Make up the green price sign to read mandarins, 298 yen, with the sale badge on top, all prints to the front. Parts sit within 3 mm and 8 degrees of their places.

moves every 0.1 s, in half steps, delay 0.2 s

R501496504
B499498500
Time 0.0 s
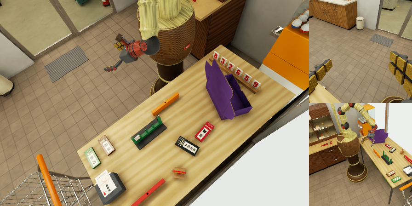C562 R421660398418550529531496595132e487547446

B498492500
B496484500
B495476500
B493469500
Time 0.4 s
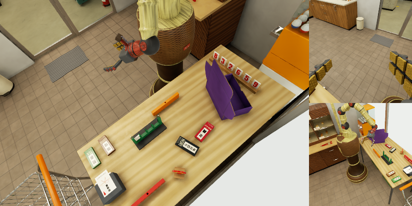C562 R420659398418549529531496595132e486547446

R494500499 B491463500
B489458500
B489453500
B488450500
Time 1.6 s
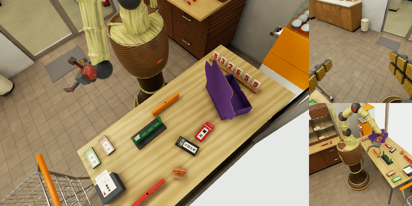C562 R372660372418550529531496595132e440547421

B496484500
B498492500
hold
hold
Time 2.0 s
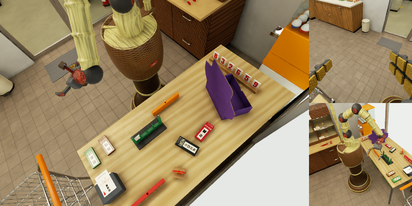C562 R364660368418550529531496595132e431547417

hold
hold
hold
hold
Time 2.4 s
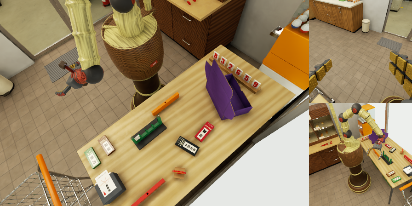C562 R364660368418550529531496595132e430547416

hold
hold
R527504511500492500460
R555512517500482498460
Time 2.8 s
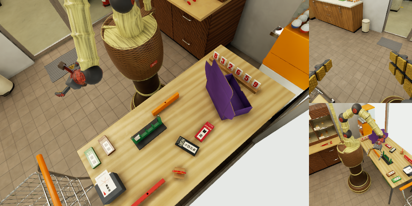C562 R364660368418550529531496595132e430547416

R583520524497472496460
R599524524497466495500
R606530527499462494500
R608534527500462492500
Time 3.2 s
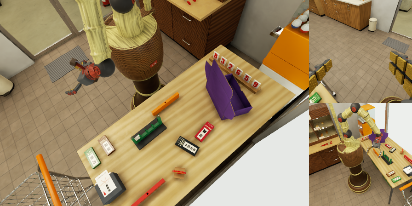C562 R376663371415551517517497598132e435545421

R605534525500462492460
R607534525500464492460
R608532527502464489460
R608532531502464489460
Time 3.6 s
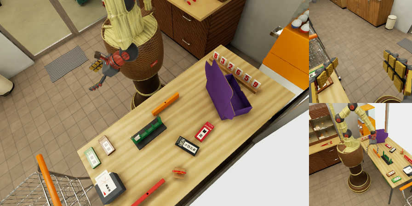C562 R397670376416554493490497599105e444543431

R608532531502464489460
R609534533502464491460
R607534533504464491461
R607532533504462491500
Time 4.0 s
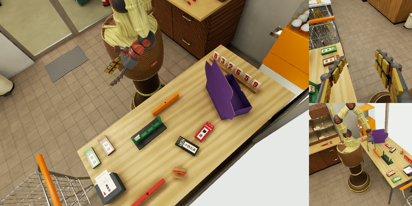C562 R419677382423558473465497594068e451542439

R605532535504464491500e532506534
R606532537504464491500
R604532540505464493500
R604530540505464493500
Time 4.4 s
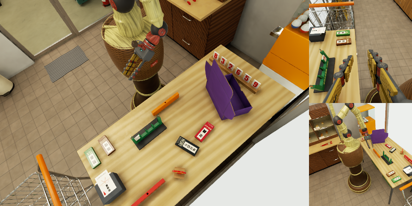C562 R441684389435562456442498582034e459543445

R605534542505464495500
R605534542505464495500
R603532544505464495500
R602530548505464495500
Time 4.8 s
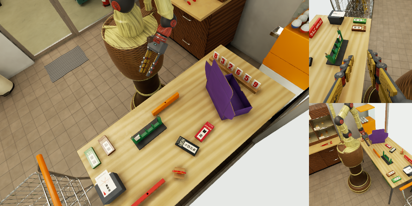C562 R462690398450564442423498564034e467546451

R600530551505464495500
R600530551503466495500
R599530553504466497500
R599532555504464497500
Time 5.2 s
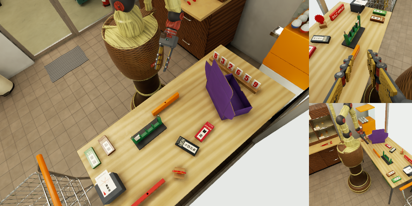C562 R483697407467567433410498543034e476550458

R599532555504464497500
R598530557504464497500
R596528560502466498500
R597528562502466498500
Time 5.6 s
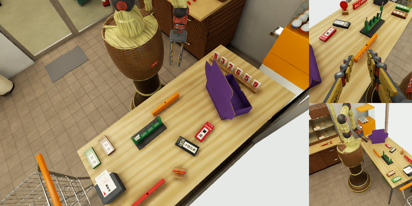C562 R503704419484567428402498521034e485556467

R595530562502464498500
R595530562502464498500
R593528564502466498500
R593528566502466498500
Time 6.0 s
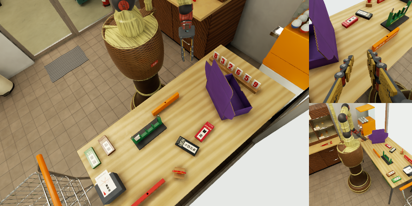C562 R522710431502567426400499496034e492562476

R592528569504464499500
R590530569504464499500
R590528571504466497500
R590528571502466498500
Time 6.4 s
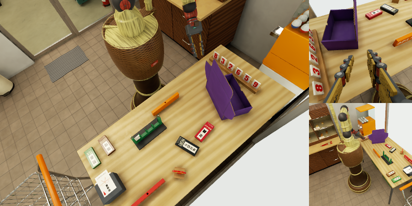C562 R541716445519568429404499473034e497569484

R588528572502466500500
R586530568504468499500
R576532560504470499500
R565534546504474499500
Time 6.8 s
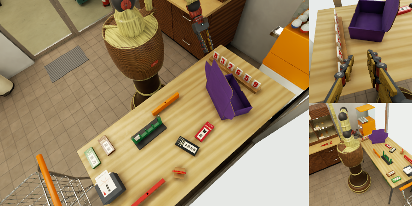C562 R559723459534568436412499452034e502576491

R545532528502482500500
R527526513502490500500
R511514504
hold
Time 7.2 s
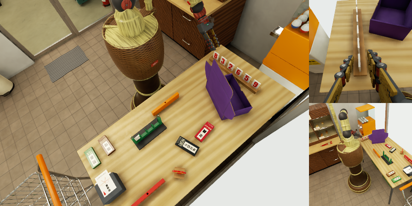C562 R571730467543569442420499440034e506583494

hold
R498496498
hold
hold
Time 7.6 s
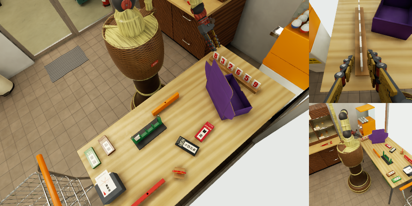C562 R571731468544570443421500439034e507585494

R498496500
R496494501
hold
R496494499
hold
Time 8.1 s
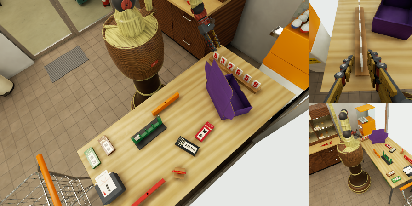C562 R572731468544570443421500439034e507585494

hold
hold
R501512496
R503528493
R504540489500498500500
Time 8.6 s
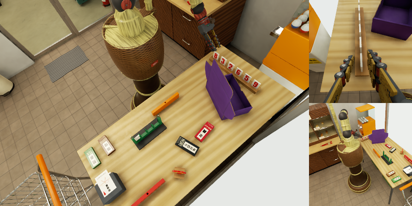C562 R572731467544570443421500439034e507584494

R506538489
R502534489
R501524494
R500512498
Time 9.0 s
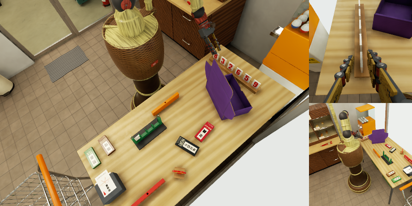C562 R573738466544570443421500439034e510591493

hold
hold
Re491506494
R496496499
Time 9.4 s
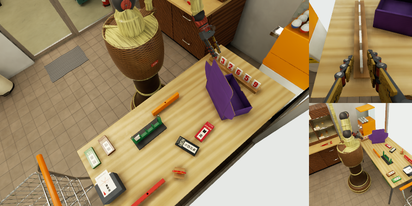C562 R574742465544570443421500438034e512595493

hold
hold
hold
R498496500500500500466
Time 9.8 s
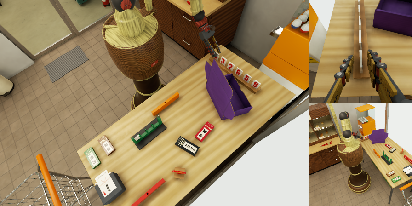C562 R573742465544570444421500438034e511595492

hold
hold
hold
hold
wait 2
